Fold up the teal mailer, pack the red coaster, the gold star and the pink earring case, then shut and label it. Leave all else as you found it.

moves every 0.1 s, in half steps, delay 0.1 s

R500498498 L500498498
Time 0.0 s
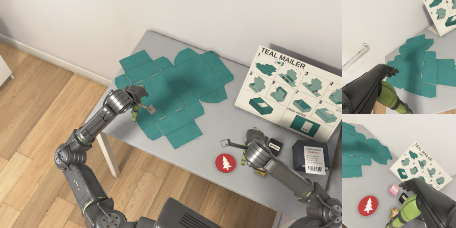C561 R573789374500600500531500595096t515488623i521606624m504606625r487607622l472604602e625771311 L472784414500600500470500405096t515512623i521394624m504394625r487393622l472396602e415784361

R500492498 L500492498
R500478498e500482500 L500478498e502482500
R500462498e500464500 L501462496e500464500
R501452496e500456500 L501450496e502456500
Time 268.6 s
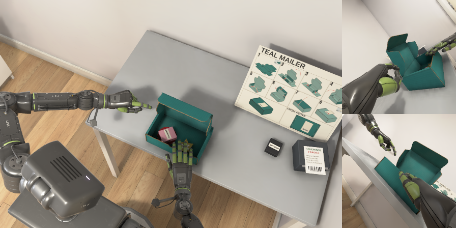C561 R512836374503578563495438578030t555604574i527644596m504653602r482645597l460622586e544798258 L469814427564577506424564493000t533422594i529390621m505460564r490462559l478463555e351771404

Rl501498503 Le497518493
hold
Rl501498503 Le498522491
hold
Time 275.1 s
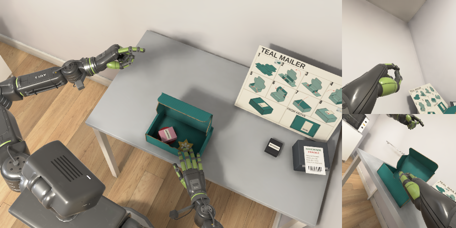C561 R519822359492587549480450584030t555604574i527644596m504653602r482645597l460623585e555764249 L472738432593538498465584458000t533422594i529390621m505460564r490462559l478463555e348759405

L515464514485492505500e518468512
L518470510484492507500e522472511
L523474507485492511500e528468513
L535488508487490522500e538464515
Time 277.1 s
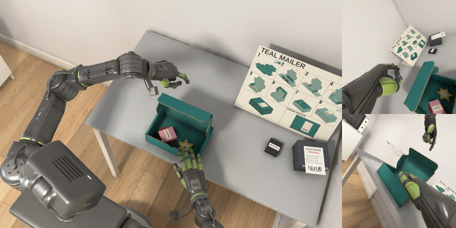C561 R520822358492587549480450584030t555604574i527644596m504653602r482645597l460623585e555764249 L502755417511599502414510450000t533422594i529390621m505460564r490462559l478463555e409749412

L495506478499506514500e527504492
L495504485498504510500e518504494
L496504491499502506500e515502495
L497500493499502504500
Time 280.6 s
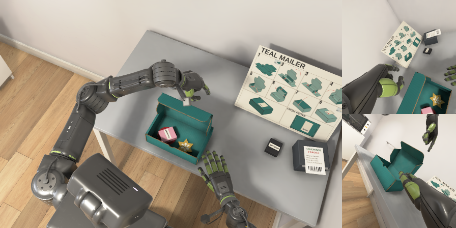C561 R543822356488587549475450583030t555604574i527644596m504653602r482645597l460623585e585764249 L521757408500600500414500448006t530446617i525392623m505459591r490467576l479466562e436750401

Lt487552501i497502501m499444521r498430533l494429532
Lt492527496l495441509
Lm500489499l496472496
Lt499504499r500495499l499491496
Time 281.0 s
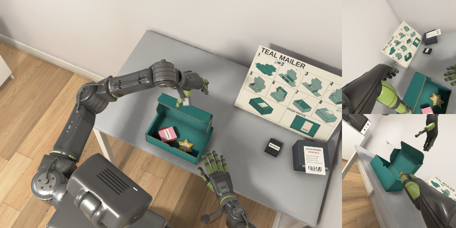C561 R543822356488587549475450583030t555604574i527644596m504653602r482645597l460623585e585764249 L521757408500600500414500448096t516510624i521394624m504397625r487396622l472401605e436750401

hold
Lt500498500i500503501m500503500r500502500l500501501
R502498500498498500500 L498498498t500489501i500516501m500513500r500511500l500510505
R509496504496496499500 L500500498t500487501r500511500
R515492507495496497500 L500502498t500486501i500512500m500512500r500511500l500509504
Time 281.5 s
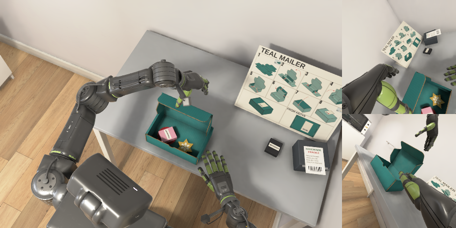C561 R543822356488587548474451583030t555604574i527644596m504653602r482645597l460623585e585764249 L521757408500600500414500448094t515508624i521400625m504399625r488398622l472401605e436750401

R515492507495496497500 Lt500487500i500511500m500512500r500511500l500512502
R514492509496494499500 L500500498t500487500i500512500m500512500r500511500l500512501
R513494507494494499500 L500500498t500489500i500510500m500512500r500511500l500504500
R515492507494496499500 L500502498500502500500t500493500i500502500m500501500r500508500l500502499
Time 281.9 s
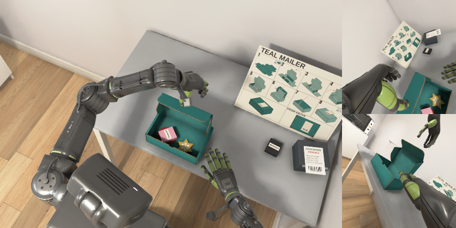C561 R547821358488589544471454584030t555604574i527644596m504653602r482645597l460623585e586761251 L521758408500600500414500448059t515491624i521418626m504415625r488413622l472417610e436750401

R515492507496496499500 Lt500501500i500501500m500501500r500502500
R512492509497494497500 L498500498t500496500i500504500m500502500r500503500l500503500
R516492510495494497500 L500500498t501484497i500511498m500507499
R520492511492494498500 L502502498t500497500i500502500m500501500
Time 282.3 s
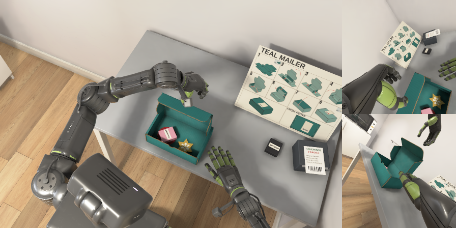C561 R551820359487590541467457584030t555604574i527644596m504653602r482645597l460623585e587758254 L522758408500600500414500449050t515486625i521422625m504419625r488419622l472419609e436750401

R520490511492492498500 L502502498t499503500i500497500m500501500
R520488511493492496500 L500502498t499508501
R520488511493492496500 L500502498
R522490513494492499500 L501502496500502500500
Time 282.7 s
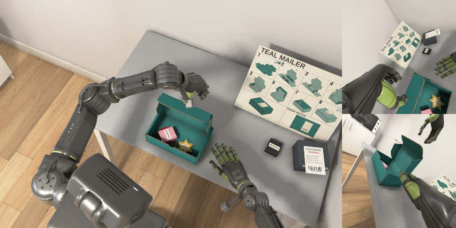C561 R556819362487593535462463585030t555604574i527644596m504653602r482645597l460623585e588757256 L523759408500600500414500449044t515483624i521424625m504422625r488422622l472420609e437751401

R528492521490490498500 L503504497
R542492542485484494500e512498562 L507506497
R546496566483480492500e513496593 L511510498500502498500
R535506582486482491500e508500609 L511512498
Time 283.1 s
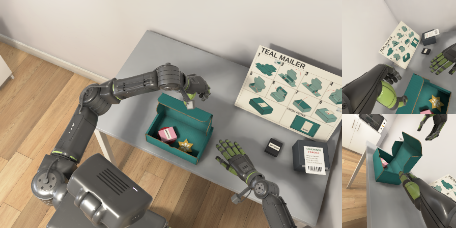C561 R563817367487596526454471584030t555604574i527643596m504653602r482645597l460623585e590757264 L524761407500600500413499450046t515484624i521423625m504423625r488422622l472420609e438751400

R521516587488484491500 L509512498500502500500
R515518588490484491500 L509510496500502500500
R513520585490484490500 L510510492
R506526579490486490500 L510510492500502500500
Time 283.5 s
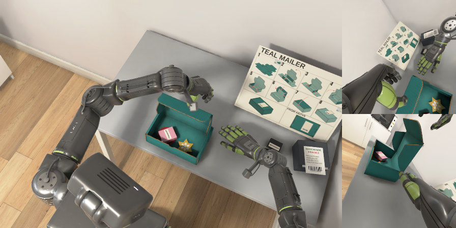C561 R570821386489598514441482579030t555604574i527644596m504653602r482645597l460623585e590759289 L527764407500600500413500451046t515484624i521423625m504423625r488422622l472420609e440753400

R495532565494490492500e470516596 L511510496
R477542538497494495500 L511510498500502498500
R464542512 L509510496
R461528493 L510510492500502500500
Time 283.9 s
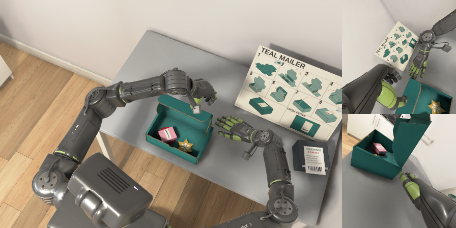C561 R569828399493599507434490574030t555604574i527644596m504653602r482645597l460623585e584762308 L531767407500600500412500453046t515484624i521423625m504423625r488422622l472420609e442754399

R470512487 L510508494500502500500
R484504490
hold
hold
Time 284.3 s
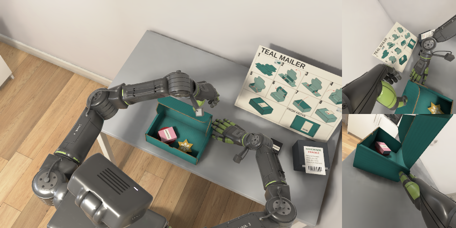C561 R564833398494599508434490574030t555604574i526644596m504653602r482645597l460623585e584764307 L533769406500600500411500454046t515484624i521423625m504423625r488422622l472420609e443755398

hold
R498496500500500500500i501500501
Rt502500500 L497500497
Rt501500500 L493512494500502500500
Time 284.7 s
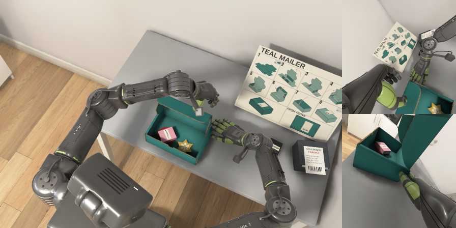C561 R563833398493599508434490575030t555604574i527644596m504653602r482645597l460623585e584764307 L533769406500600500411500454046t515484624i521423625m504423625r488422622l472420609e443755399

Ri500499500 L489528487
Rt499500500 L481534475500502498500
Rt499500500 L476530462503500497500
Ri500499500 L473530455504500491500
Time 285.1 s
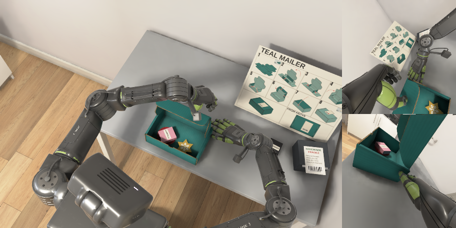C561 R563833398493599508434490575029t556604574i527642599m504653602r482645597l460623585e584764307 L531774403501600500411500455046t515484624i521423625m504423625r488422622l472420609e441760399

Ri500499500 L474532453508500483500
Ri500503496 L474534461511500478500
L477532468515500473500
L480532473515500469500
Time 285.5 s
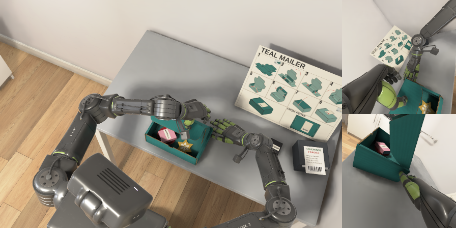C561 R563833398493599508434490575027t555604574i526638603m504653602r482645597l460623585e584764307 L526781394512599506412513455046t515484624i521423625m504423625r488422622l472420609e432769401

L481534477515500469500e446554492
L482538481515500469500
L485542484513500468500
L488548489512500476500
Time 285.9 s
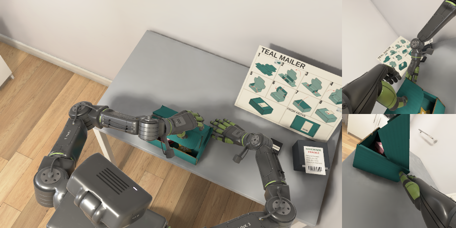C561 R563833398493599508434490575028t555604574i526640601m504653602r482645597l460623585e584764308 L523788389535592518418539458047t515485624i521423625m504423625r488422622l472420609e420782399

Ri501503496 L491552494510500482500
Ri501503495 L496538499t500498500
Ri501504495 L498518502503500497500t499498500
Ri502504494
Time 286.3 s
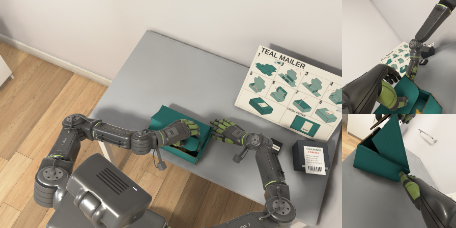C561 R563833398493599508434490575029t555604574i526641600m504653602r482645597l460623585e584764308 L522797387547585524424553461047t516485624i521423625m504423625r488422622l472420609e413793394

Ri502503494
Ri502503494 Lt498498500
Ri502503494 L501514504
Ri502503494 L501536506
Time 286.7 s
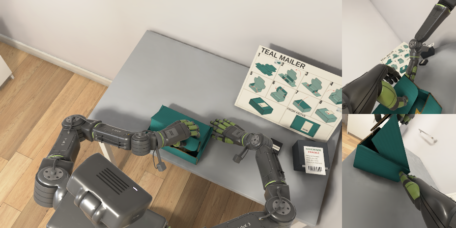C561 R563833398493599508434490575029t555604574i526642599m504653602r482645597l460623585e584764308 L522798387547585524425553462047t516484624i521423625m504423625r488422622l472420609e412794394

Ri502502494 L496548501504500493500
Ri502503493 L487544493508500483500t498497500
Ri502503493 L484534490504500493500
Ri503505491 L485522494495500513500e498490508
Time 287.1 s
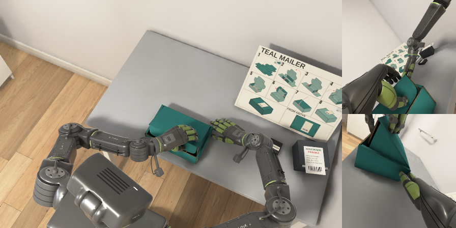C561 R564833398493600507435490575030t555604574i526644595m504653602r482645597l460623585e584764308 L520807386553581526428559463047t515484625i521422625m504423625r488422622l472420609e407801389

R497496497i502502497 L488516497488498526500t498497500e517468524
Ri502500500 L491514496485500529500i500503501
Ri501499503 L492516492487500530500
Ri501499503 L492518488488500526500t501501500i500503500
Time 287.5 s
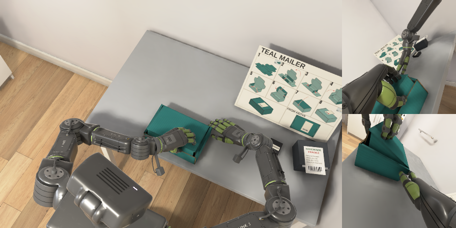C561 R563833398493599508434490575031t555604574i528646590m504653602r482645597l460623585e584763308 L518811385537591518419542458044t514481625i521422626m504422625r488422622l472420609e409797391

Ri501499503 L494524488489500520500t502504500
Ri500498503 L495530493493500515500t503508500
Ri500498503 L495530495495500511500t504511501
L497528497t506515503
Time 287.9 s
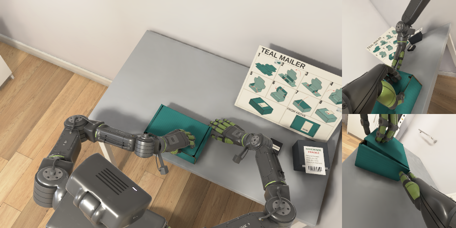C561 R563833398493599508434490575031t555604574i527645594m504653602r482645597l460623585e584764307 L516814383525596513415528456036t511474622i521423626m504423625r488422622l472420609e414794393

Ri500499502 L502510500498500500500t503507501
Lt500500501i500499500m500499501
Lt499497500i500498500
Ri499499501 Lm500498501
hold
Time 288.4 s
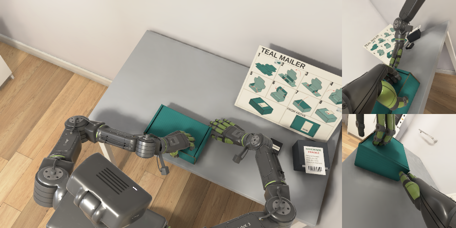C561 R563833398493599508434490575030t555604574i527644596m504653602r482645597l460623585e584764307 L516817383523597512414526456046t516485625i521423625m504424624r488422622l472420609e414795393

Lm500498502
Lt500498500i500501500m500499502r500502500l500501500
R509480496500502500500 L498484500t500495500i500505500m500503501r500505500l500505500
R529452488500504500500 L498458500t500494499i500503500m500501500
R540424478502506500500 L486444517500508502500t501482497i500509499m500505499
R538410470502506500500 L464454541501522506500t502473492i499514497m500508498
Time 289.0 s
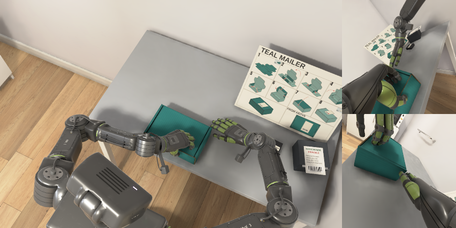C561 R566828397494599508435490575030t555604574i527643597m504653602r482645597l460623585e585762305 L516813383523597512414526456039t516480625i521426625m504425626r488426622l472424609e415793394

R530416466508512502500e519462443 L449468560500530510500t500497500i500503500m500502500
R529434464514522501500 L443474569497534512500t499512502i500495501
R529456464518528502500 L441478571497534512500
R526472467520530503500 L443480571500534510500
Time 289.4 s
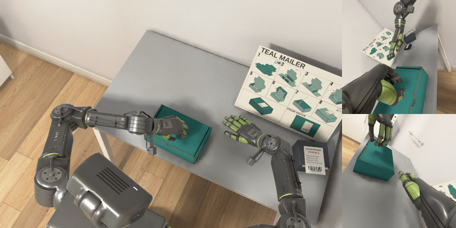C561 R574811390494599515444484581030t555604574i527643597m504653602r482645597l460623585e590754291 L507805394518598507405519474024t516469623i521432625m504429625r488426622l472425609e402781399

R523478470520530503500 L443480569499536512500
R523478472520530503500 L443480569497536512500
R523480472519530504500 L443480569497536512500
R521480472519530504500 L443482569499534512500
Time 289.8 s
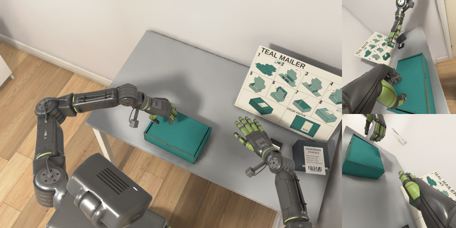C561 R580806384497595531464470588030t555604574i527643597m504653602r482645597l460623585e591753275 L494801410510599502401510500035t515478624i521428625m504428625r488426622l472425609e393772400

R521480472518528502500 L444482565500534510500
R518482473518526502500 L449482560500532510500
R516484477516524502500 L458486550500526508500
R513486480514522501500 L476490525501514504500
